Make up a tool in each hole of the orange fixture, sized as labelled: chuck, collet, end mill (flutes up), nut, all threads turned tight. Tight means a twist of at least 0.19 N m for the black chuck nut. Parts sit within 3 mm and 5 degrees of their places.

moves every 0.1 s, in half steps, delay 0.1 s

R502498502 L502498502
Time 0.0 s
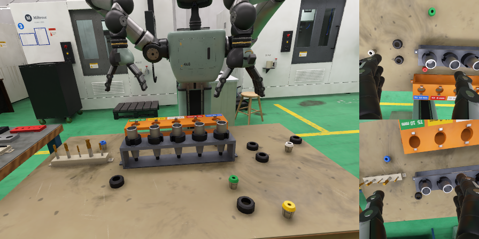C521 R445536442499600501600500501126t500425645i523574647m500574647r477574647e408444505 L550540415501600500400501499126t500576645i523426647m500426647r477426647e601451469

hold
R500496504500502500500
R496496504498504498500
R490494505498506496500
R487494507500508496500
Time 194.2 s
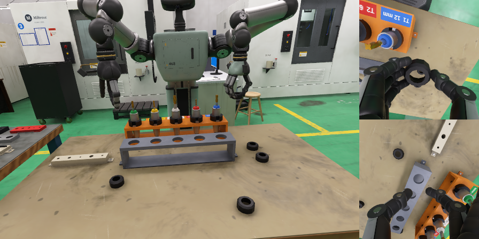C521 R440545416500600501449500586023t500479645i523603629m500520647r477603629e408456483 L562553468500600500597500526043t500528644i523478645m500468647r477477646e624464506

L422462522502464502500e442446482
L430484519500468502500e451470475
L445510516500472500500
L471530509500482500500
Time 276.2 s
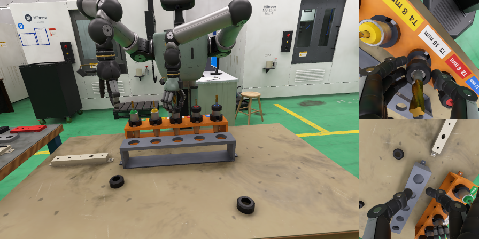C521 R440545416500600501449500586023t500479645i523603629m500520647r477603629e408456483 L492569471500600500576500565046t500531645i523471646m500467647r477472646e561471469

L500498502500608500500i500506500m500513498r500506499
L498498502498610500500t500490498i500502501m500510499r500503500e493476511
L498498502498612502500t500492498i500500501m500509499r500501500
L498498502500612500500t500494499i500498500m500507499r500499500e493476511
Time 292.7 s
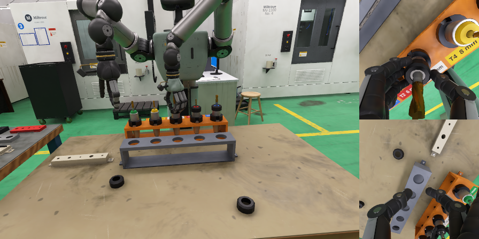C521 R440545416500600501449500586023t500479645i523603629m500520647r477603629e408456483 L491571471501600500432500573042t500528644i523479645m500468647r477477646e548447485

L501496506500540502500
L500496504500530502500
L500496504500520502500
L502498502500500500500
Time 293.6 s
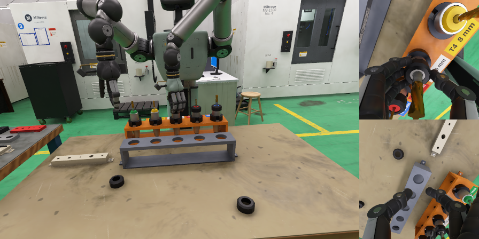C521 R440545416500600501449500586023t500479645i523603629m500520647r477603629e408456483 L492571471501600500451501587042t500528644i523478646m500468647r477477646e547445487

Lt500490498i500503499m500509499r500504499
Lt500501500i500499500m500500501r500500501
Lm500499500r500499500
Li500499500
Lt500500499i500499500m500500499r500499500
Lt500501500i500498500m500499500r500499500
Lt500505500i500493500m500495500r500494500
L502494504t500510500i500485500m500492499r500486499
L502472504t500510501i500485501m500492500r500486500
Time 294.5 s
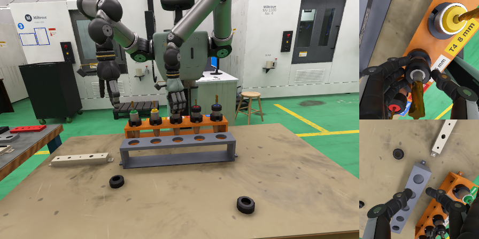C521 R440545416500600501449500586023t500479645i523603629m500520647r477603629e408456483 L492570471501600500451501587049t500531644i523474646m500465647r477473646e547445487

L500444502i500491500m500496499r500492500
L500416502t500503500i500497500m500499500
L508404501500498500500t500501500m500502500
L529422493500488500500m500503500
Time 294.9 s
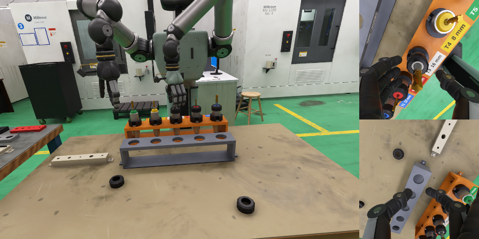C521 R440545416500600501449500586023t500479645i523603629m500520647r477603629e408456483 L492562471501600500451501587064t500540645i523461646m500458647r477461646e551440491

L555454482500476500500
L575486470500468500500e557494506
L587508467502464500500e558504496
L591516467502462500500e559512492
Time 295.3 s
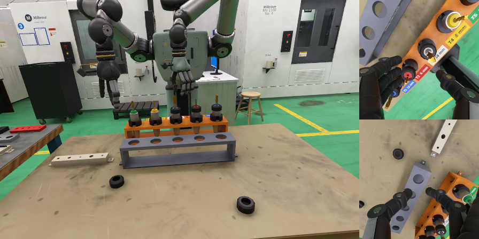C521 R440545416500600501449500586023t500479645i523603629m500520647r477603629e408456483 L502548467501600499438501578062t500540645i523461646m500460646r477461646e563435497

L589520469500460500500e569524483
L587522469500462498500e574536474
L589522469500462498500e582550472
L589524469500462500500e588560473
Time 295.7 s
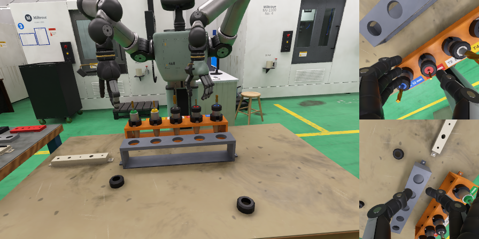C521 R440545416500600501449500586023t500479645i523603629m500520647r477603629e408456483 L519552460500600500420500559062t500540645i523461646m500461646r477461646e578439494

L587524469500462500500e582562480
L587524469500462498500e573558487
L587524469500462498500e569560491
L588524471500462498500e566562495
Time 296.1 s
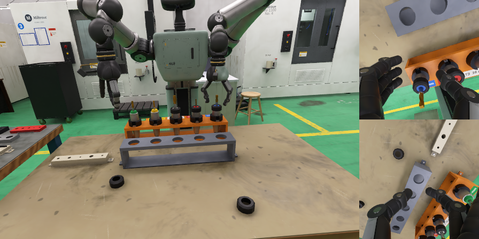C521 R440545416500600501449500586023t500479645i523603629m500520647r477603629e408456483 L540558452500600501405500530062t500540645i523461646m500461646r477461646e598452490

L587524469500462498500e559558502
L587524469500462498500
L585524469500462498500
L585522469500462498500
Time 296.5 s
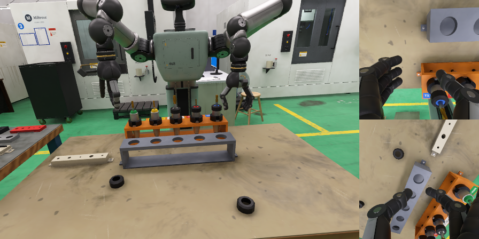C521 R440545416500600501449500586023t500479645i523603629m500520647r477603629e408456483 L559563444500600501400500502062t500540645i523461646m500461646r477461646e611464491

L585524469500462498500
L585524469498462500500
L587524469498462500500
L587524469500462498500e522538502
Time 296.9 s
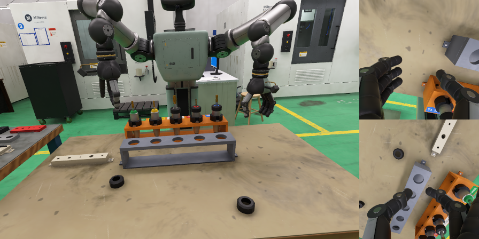C521 R440545416500600501449500586023t500479645i523603629m500520647r477603629e408456483 L578569437500600501404500473062t500540645i523461646m500461646r477461646e619470494

L584524471500462498500
L584528471500462498500
L583528469500462498500
L581528470498462498500
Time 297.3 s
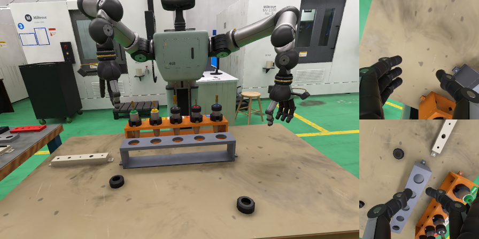C521 R440545416500600501449500586023t500479645i523603629m500520647r477603629e408456483 L597575429500600501416501446062t500540645i523461646m500461646r477461646e623478495

L581532470498462498500
L580538472500464500500e494544479
L574542474500464500500e492548477
L555542482498470498500
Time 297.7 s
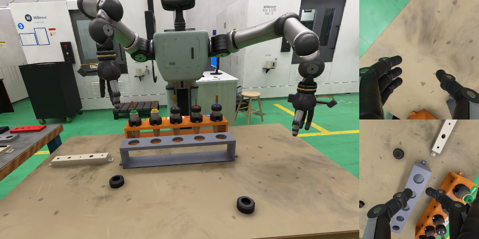C521 R440545416500600500449500586023t500479645i523603629m500520647r477603629e408456483 L615582422499600501435501424062t500540645i523461646m500461646r477461646e623485492

L533538489498476498500
L514522497
hold
L498496502500500498500
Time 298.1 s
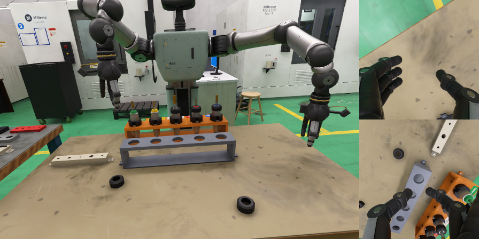C521 R440545416500600501449500586023t500479645i523603629m500520647r477603629e408456483 L624591419499600501449501414062t500540645i523461646m500461646r477461646e622492489

hold
hold
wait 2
L496496502
L494496501
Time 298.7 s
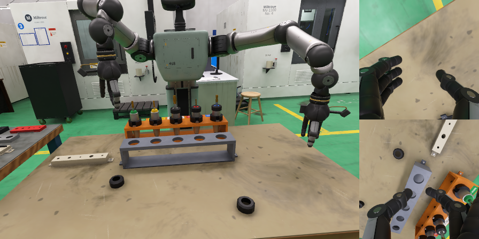C521 R440545416500600501449500586023t500479645i523603629m500520647r477603629e408456483 L624591419500600501449501414062t500540645i523461646m500461646r477461646e622491489

hold
hold
hold
B502500496
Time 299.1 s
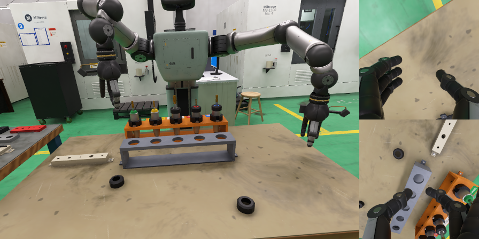C521 R440545416500600501449500586023t500479645i523603629m500520647r477603629e408456483 L623590419500600501449501414062t500540645i523461646m500461646r477461646e622491489

B506499485
B512498470
B518496455
L494498499 B523495443
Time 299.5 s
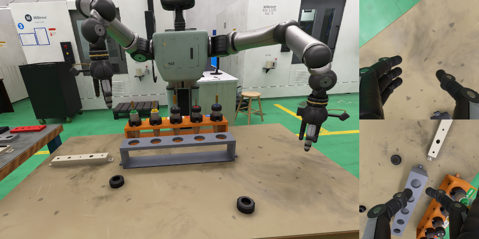C521 R431545417500600500454500589023t500479645i523603629m500520647r477603629e404456485 L613590408500600501443500417062t500540645i523461646m500461646r477461646e617491480

B526494435
B528494431
B527494431
B525494435
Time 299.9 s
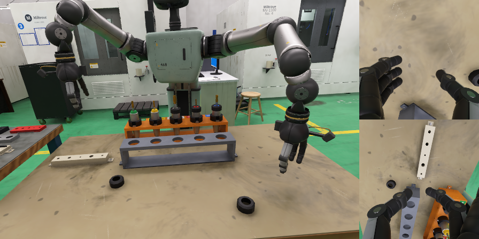C521 R399546422500600501473499596023t500479645i523603629m500520647r477603629e388456494 L577590377500600501428501430062t500540645i523461646m500461646r477461646e597491449

B522495443
B518496455
B512497470
B505499486
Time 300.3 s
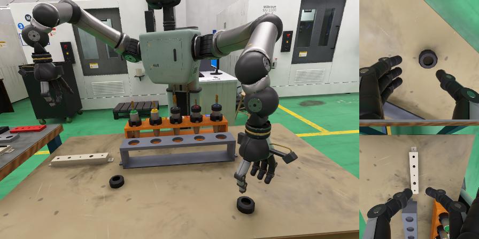C521 R376546431501600500488500599023t500479645i523603629m500520647r477603629e375456505 L543590359501600501418501443062t500540645i523461646m500461646r477461646e573491425

hold
hold
hold
hold
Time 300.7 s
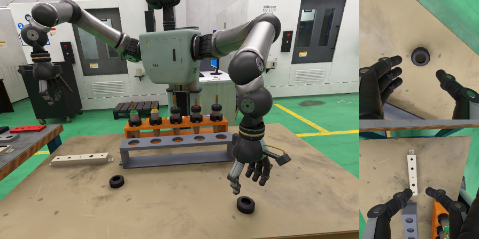C521 R375545433500600500489500599023t500479645i523603629m500520647r477603629e373456507 L542590358500600501417501444062t500540645i523461646m500461646r477461646e570491422

hold
hold
hold
hold
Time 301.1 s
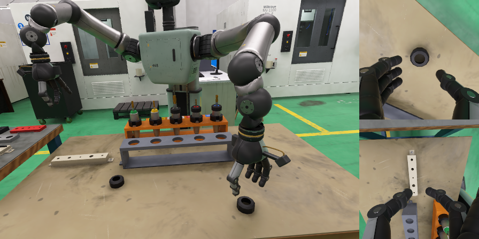C521 R374546432500600501489499599023t500479645i523603629m500520647r477603629e373456507 L541590358501600501417501444062t500540645i523461646m500461646r477461646e569491422

L502516500
L504534496e487534491
L504546498498500500500e489544493
L504548498e493536493
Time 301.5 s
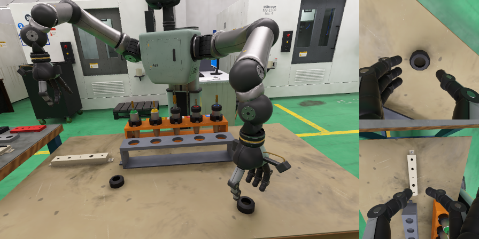C521 R374545432500600500489500599023t500479645i523603629m500520647r477603629e373456507 L542595357500600501417501444062t500540645i523461646m500461646r477461646e568494421

L502540500e487524493
L500530504e485518495
L500522504e489520495
L500514502e492516497
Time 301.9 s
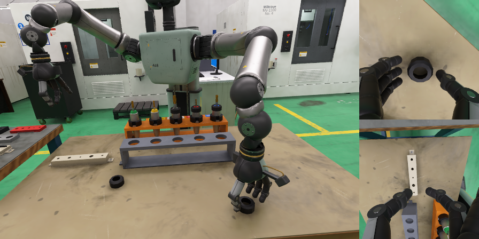C521 R374545432500600500489500599023t500479645i523603629m500520647r477603629e373456507 L542604357500600500417500444062t500540645i523461646m500461646r477461646e567500421

L500508504e494512497
Le496508496
L500498502
hold
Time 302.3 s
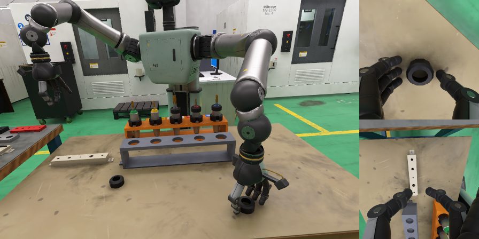C521 R374545432500600500489500599023t500479645i523603629m500520647r477603629e373456507 L542606357500600500417500444062t500540645i523461646m500461646r477461646e568502420

hold
Lt500498500i500502500m500502500r500502500
Lt500495500i500505500m500505500r500505500
Lt500491500i500508500m500508500r500508500
Lt500489500i500510500m500510500r500510500
Lt500488500i500511500m500511500r500512500
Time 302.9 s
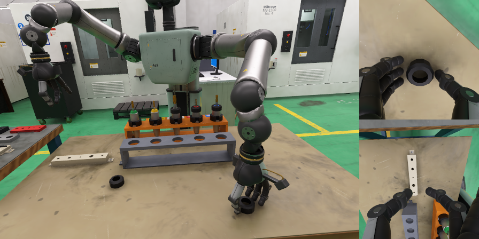C521 R374545432500600500489500599023t500479645i523603629m500520647r477603629e373456507 L542606356500600500417500444054t500537645i523465646m500465647r477465646e567502420

Lt500496499i500501500m500502500r500501500
Lt500489497i500503499m500506499r500503499
Lt500481493i500506498m500511497r500506498
Lt500477492i500509497m500515496r500509497
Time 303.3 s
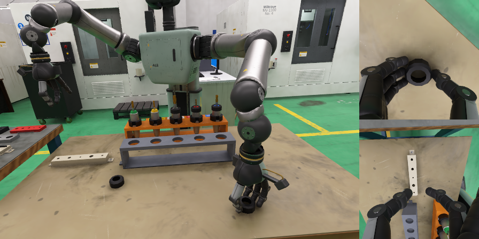C521 R374545432500600500489500599023t500479645i523603629m500520647r477603629e373456507 L542606356500600500417500444045t500531645i523472646m500468647r477473646e567502420

L498494504t500480493i500507498m500517496
L495474511500492500500t500479493i500508499m500522495r500511498
L488452517500484500500i500507499
L476442537500474500500
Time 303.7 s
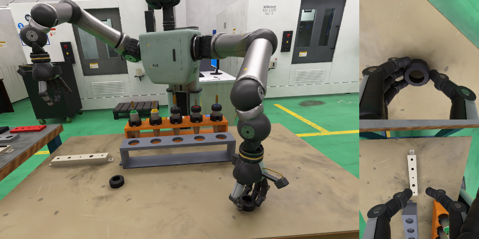C521 R374545432500600501489499599023t500479645i523603629m500520647r477603629e373456507 L541604357500600500419500442043t500527644i523477645m500467647r477475645e569501421

L465440556500464500500
L458444565500460500500
L454452567500460500500
L451456569500460500500e511470509
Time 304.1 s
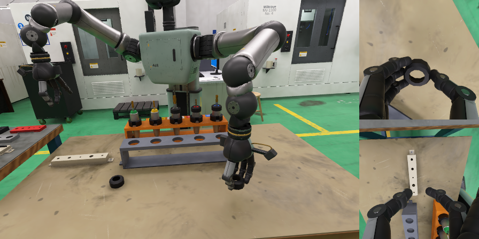C521 R374545432500600500489500599023t500479645i523603629m500520647r477603629e373456507 L535592367500600500436500424042t500527644i523478645m500467647r477476646e577496425

L451458571502462500500e505462508
L451458573502460500500e501464506
L453462571502460500500e496468504
L451462571502460500500e492466503
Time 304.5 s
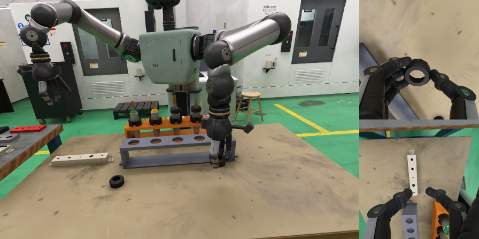C521 R374545432500600501489499599023t500479645i523603629m500520647r477603629e373456507 L526584380500600499457499410042t500527644i523478645m500467647r477476646e580489427

L451464573502460500500e490470501
L453464571500460500500e484468500
L451464571500460500500e480470498
L449464573502460502500e478470498
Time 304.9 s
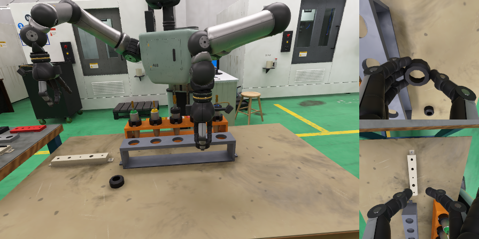C521 R374545432500600501489500599023t500479645i523603629m500520647r477603629e373456507 L515576398500600499490499400042t500527644i523478645m500467647r477476646e579482428

L451464573502460502500e470464499
L453464571502460500500e466464497
L453464573502460500500e464464498
L451464573502460500500e458456500
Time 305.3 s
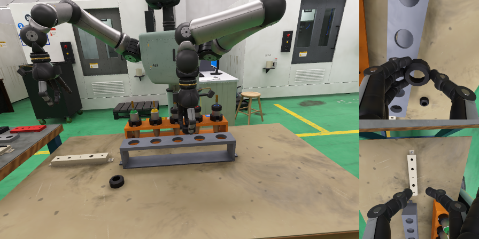C521 R374545432500600501489500599023t500479645i523603629m500520647r477603629e373456507 L506570412500600499517499401042t500527644i523478645m500467647r477476646e574475428

L451462571500460500500e456458500
L451462573500460500500e454466501
L453466573502460502500e454472501
L451466573502460502500
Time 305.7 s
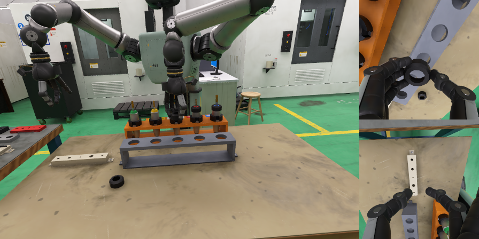C521 R374545432500600500489500599023t500479645i523603629m500520647r477603629e373456507 L494561429501600499549499413042t500527644i523478645m500467647r477476646e564466428

L451466573502460500500
L453468573502460500500
L453468573500460500500
L453470575500460500500
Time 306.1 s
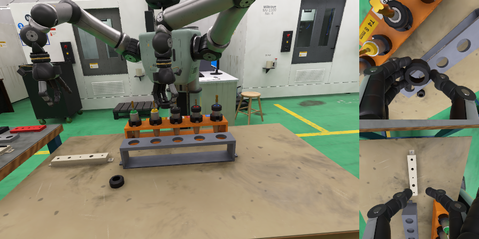C521 R374545432500600500489500599023t500479645i523603629m500520647r477603629e373456507 L483554445500600500573500431042t500527644i523478645m500467647r477476646e553460429

L451474575502458502500e435476513
L451482573502460502500
L457490569502464500500
L467508552500472500500
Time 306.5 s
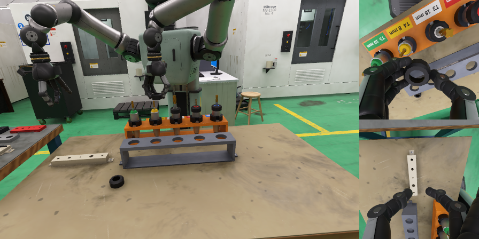C521 R374545433500600500489500599023t500479645i523603629m500520647r477603629e373456507 L473549461500600500590500456042t500527644i523478645m500467647r477476646e538454431

L481526530500480502500
L493536513502490502500
L502536504
L504522502500500500500
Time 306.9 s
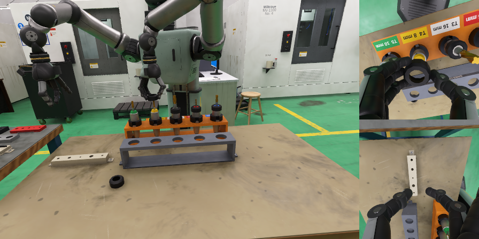C521 R374545433500600500489500599023t500479645i523603629m500520647r477603629e373456507 L467554469500600500596500471042t500527644i523478645m500467647r477476646e527456431

hold
hold
hold
hold
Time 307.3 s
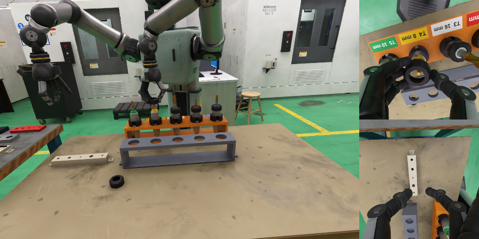C521 R374545433500600500489500599023t500479645i523603629m500520647r477603629e373456507 L468557469501600500596500471042t500527644i523478645m500467647r477476646e525458430

Lt500480494m500522494r500511497
L504500500
L504500500
hold
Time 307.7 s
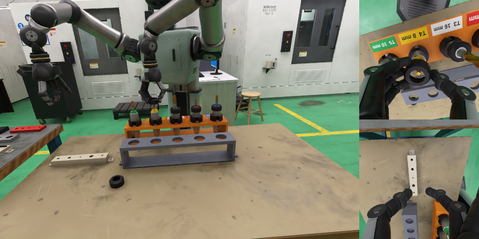C521 R374545433500600500489500599023t500479645i523603629m500520647r477603629e373456507 L468558469500600500596500471042t500528644i523478645m500468647r477476646e526458430

hold
L504516500
L504534500e489516493
L504538502
L502532502498500502500
